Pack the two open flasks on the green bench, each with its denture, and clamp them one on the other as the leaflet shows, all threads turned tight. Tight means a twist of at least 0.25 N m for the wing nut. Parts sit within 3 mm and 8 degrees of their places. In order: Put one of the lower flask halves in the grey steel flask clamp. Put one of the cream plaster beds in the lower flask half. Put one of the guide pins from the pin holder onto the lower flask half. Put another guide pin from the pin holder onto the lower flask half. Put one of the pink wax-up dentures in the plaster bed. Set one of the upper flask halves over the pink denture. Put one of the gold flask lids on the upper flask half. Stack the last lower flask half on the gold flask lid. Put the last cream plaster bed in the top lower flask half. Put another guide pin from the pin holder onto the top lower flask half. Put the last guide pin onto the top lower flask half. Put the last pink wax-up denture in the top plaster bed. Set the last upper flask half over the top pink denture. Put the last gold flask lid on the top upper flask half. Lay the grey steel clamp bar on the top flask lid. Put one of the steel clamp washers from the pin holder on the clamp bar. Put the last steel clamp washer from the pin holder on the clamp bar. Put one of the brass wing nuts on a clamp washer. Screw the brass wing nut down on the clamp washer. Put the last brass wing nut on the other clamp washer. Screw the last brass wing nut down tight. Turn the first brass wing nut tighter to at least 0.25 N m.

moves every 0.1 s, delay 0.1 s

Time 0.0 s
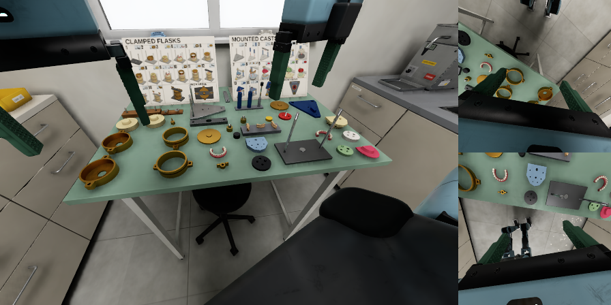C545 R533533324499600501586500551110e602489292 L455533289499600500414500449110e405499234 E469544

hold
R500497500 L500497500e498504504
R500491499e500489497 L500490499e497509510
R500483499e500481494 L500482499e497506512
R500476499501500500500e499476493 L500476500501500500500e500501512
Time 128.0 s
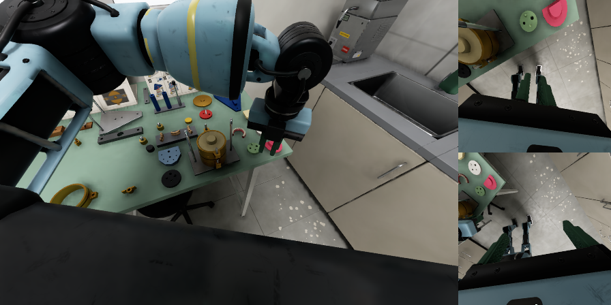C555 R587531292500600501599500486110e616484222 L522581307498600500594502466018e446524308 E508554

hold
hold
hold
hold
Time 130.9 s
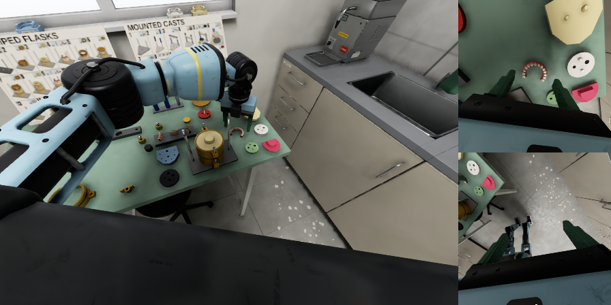C555 R587531292500600501599500486110e616484222 L506608355500600500596500472076e444544311 E508554

hold
hold
hold
L500507499501499500500
L500514498
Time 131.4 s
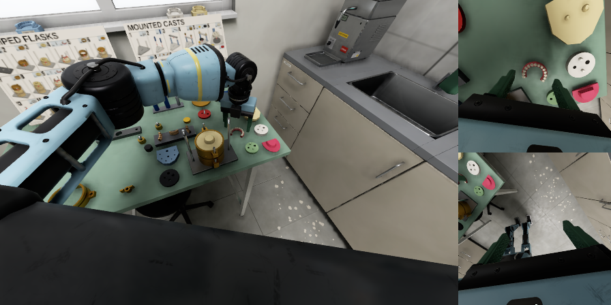C555 R587531292500600501599500486110e616484222 L506609355500600501596501472076e443545311 E508554

L499517498
L499514499
L500510500
L501506500
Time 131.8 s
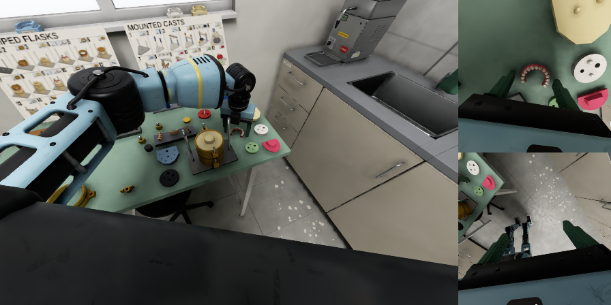C555 R587531292500600501599500486110e616484222 L506615355500600501596501473076e443548311 E508554

hold
hold
L500500500500500500477
hold
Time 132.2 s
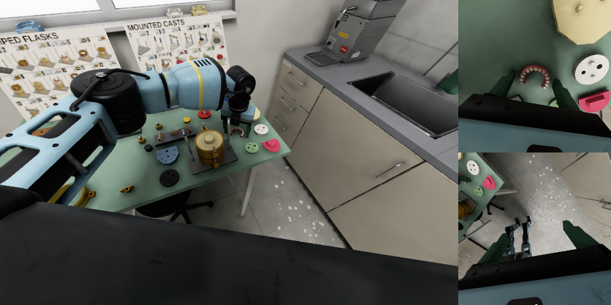C555 R587531292500600501599500486110e616484222 L506616355500600501596501473067e444548311 E508554

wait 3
L500500500500500500492
hold
hold
L500483500
L500466500
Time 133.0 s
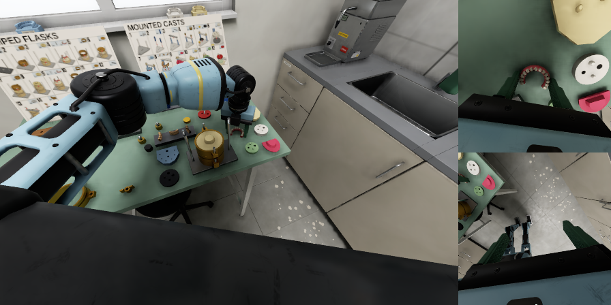C555 R587531292500600501599500486110e616484222 L506613355500600501596501473059e443547311 E508554

L500453501
L499448500e499470499
L499445500
L499447499500501500500
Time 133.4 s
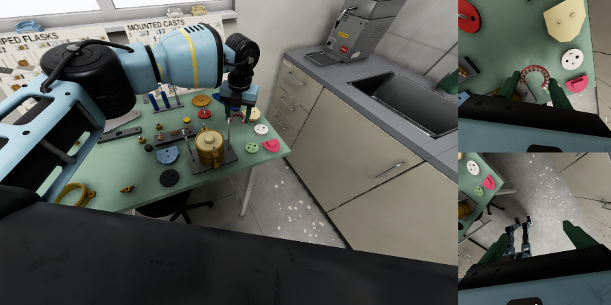C555 R587531292500600501599500486110e616484222 L506591355500600502596500473059e442535311 E508554

L496453496500506500500
L493461493500513500500
L491473490500523500500
L490485488499531501500
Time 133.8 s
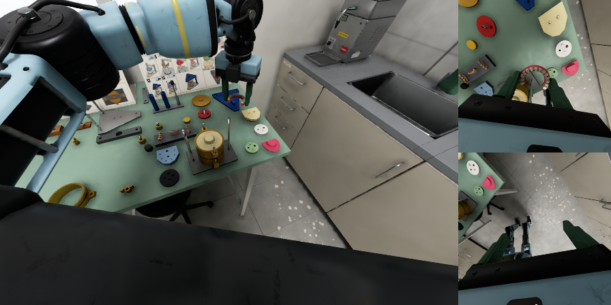C555 R587531292500600501599500486110e616484222 L503574352500600502589501454059e438527310 E508554

L489492488499535501500
L489495487500536500500
L489496487500537499500
L489498487499537500500
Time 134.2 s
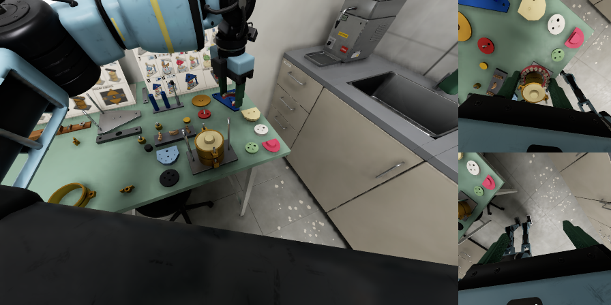C555 R587531292500600501599500486110e616484222 L498571346501600501551501414059e431526310 E508554

L489499487499537501500
L489500487500538500500
L488500487500538500500e483500498
L488499486500538500500
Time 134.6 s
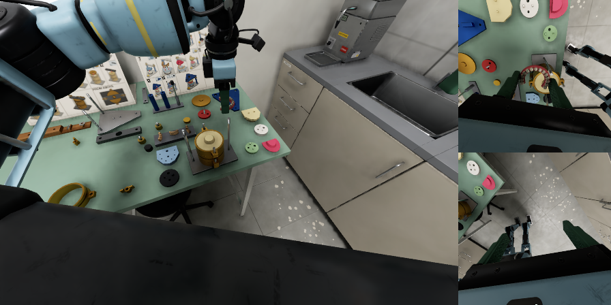C555 R587531292500600501599500486110e616484222 L493571340500600501497501400059e424527309 E508554

L489498486500539500500
L489500487500538501500
L489501488500537501500
L489502488500535501500
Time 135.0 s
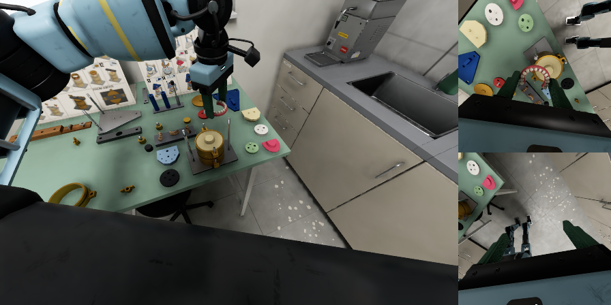C555 R587531293500600501599500486110e616484222 L488571334500600501442501418059e417529308 E508554

L489505488500534500500
L490510488500533500500
L491520488500527500500
L491529490500519500500e487513498
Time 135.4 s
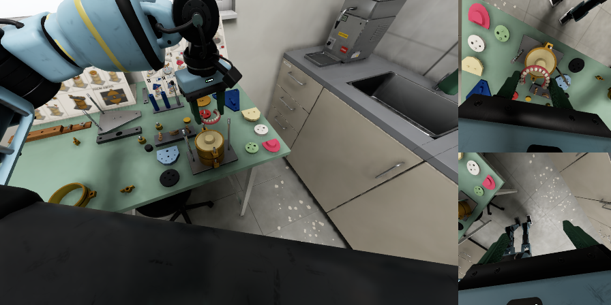C555 R587531293500600501599500486110e616484222 L484576329500600501411501454059e411533308 E508554

L494531494500510501500
L498527498
L501517500
L500508500
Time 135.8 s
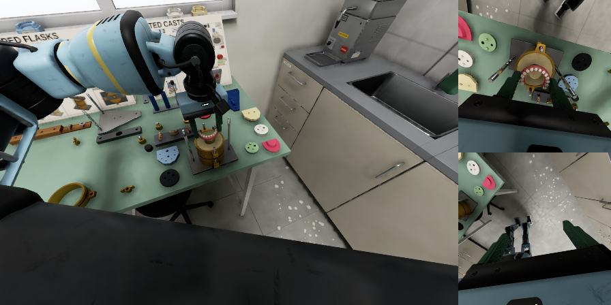C555 R587531292500600501599500486110e616484222 L483587327499600501407500462059e409538307 E508554

L500503500
L500502500
hold
hold
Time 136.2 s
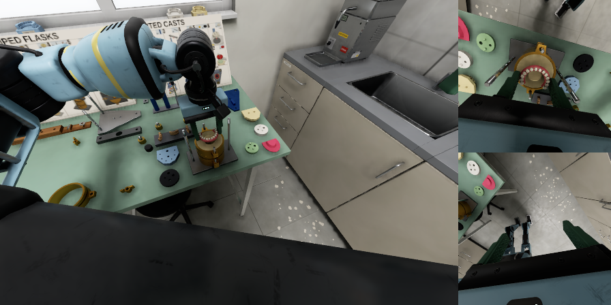C555 R587531292500600501599500486110e616484222 L483588328499600501408500462059e409538307 E508554

L500500500
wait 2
L500502499499500499500
L500503498
L500506498499500499500
L500509499
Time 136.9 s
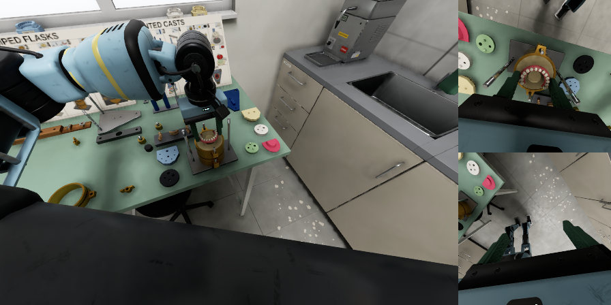C555 R587531292500600501599500486110e616484222 L483589327500600500407500462059e409539307 E508554

L500510500
L500508500
L501505500
hold
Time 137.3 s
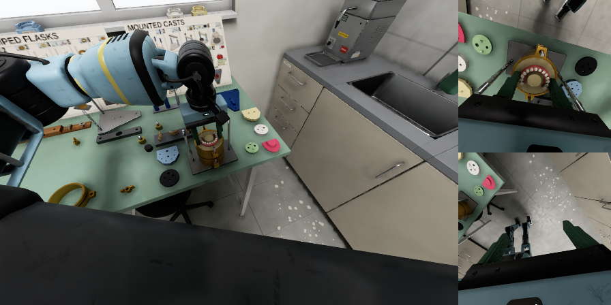C555 R587531292500600501599500486110e616484222 L483593327500600500408500462059e408541307 E508554

hold
L500502500500500500510
L500502500500500500508
hold
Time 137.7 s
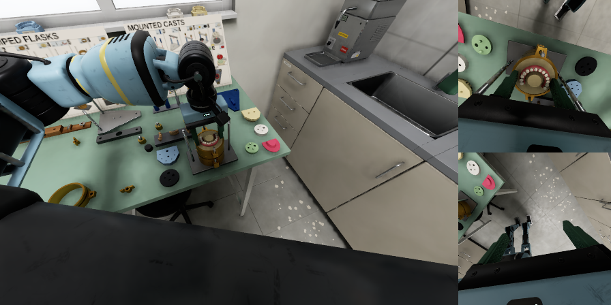C555 R587531292500600501599500486110e616484222 L483593327500600500407500462068e409541307 E508554

hold
L500499500
L500485500
L500468501
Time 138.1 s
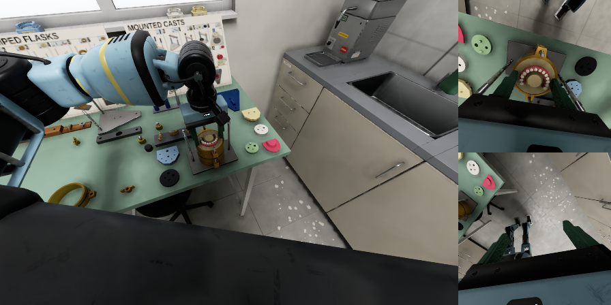C555 R587531292500600501599500486110e616484222 L483592327500600500407500462067e409541307 E508554

L498456500
L495454498500499500539
L483460494500497500500e487478492
L469471489500495500500
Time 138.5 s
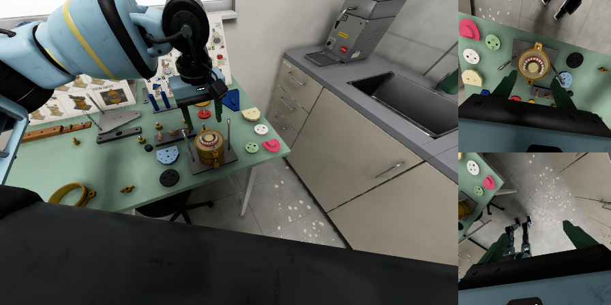C555 R587531292500600501599500486110e616484222 L479572326500600500408500460083e406531305 E508554

L459487485500492500500
L453500482499490500500
L451506481499490500500
L450507481500490501500
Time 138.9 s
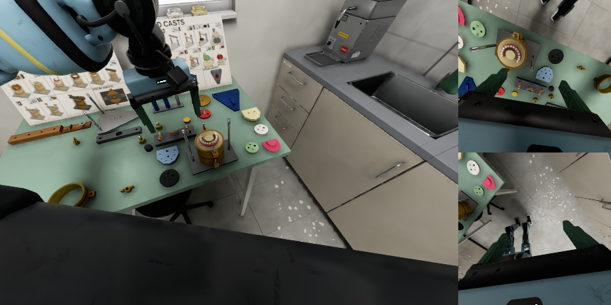C555 R587531292500600501599500486110e616484222 L463569319501600500414501450106e393530299 E508554

L451508481500490501500e456506465
L452510481500491500500
L452513481500491500500
L452516482499490501500
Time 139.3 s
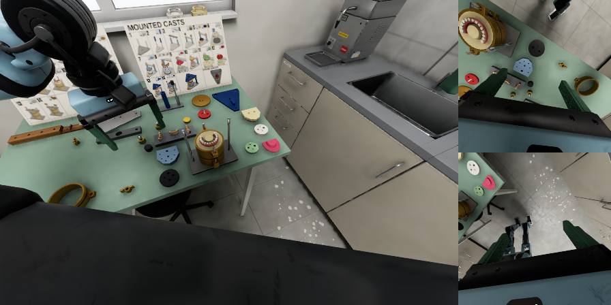C555 R587531292500600501599500486110e616484222 L441573311501600501422501438106e373534284 E508554

L452517482499490501500
L453517482500491500500
L452517481500491500500
L452517481500490501500
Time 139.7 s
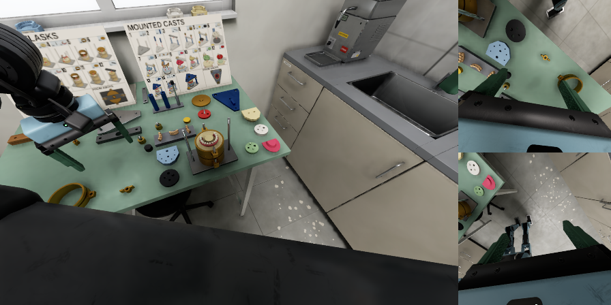C555 R587531292500600501599500486110e616484222 L420581303501600501432501427106e359540263 E508554

L452516482500490501500
L452516482500491501500
L452517482500491501500e493509446
L453518482500491501500
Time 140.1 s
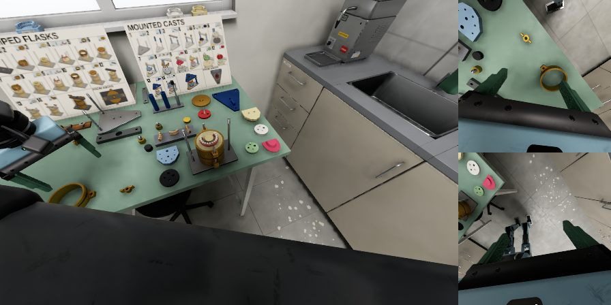C555 R587531292500600501599500486110e616484222 L397590294500600501444501417106e351545232 E508554

L458522484500492500500
L466527486500493500500
L479527491
L492524497
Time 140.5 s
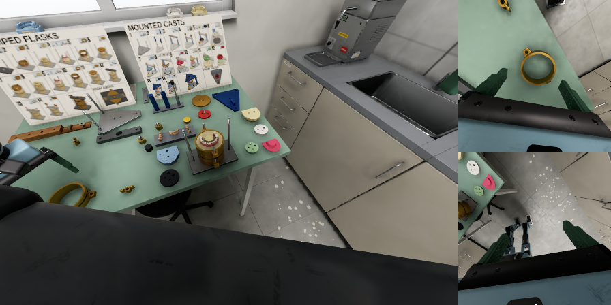C555 R587531292500600501599500486110e616484222 L382601288501600501453501412106e352546216 E508554

L498516500
L500508500
hold
hold
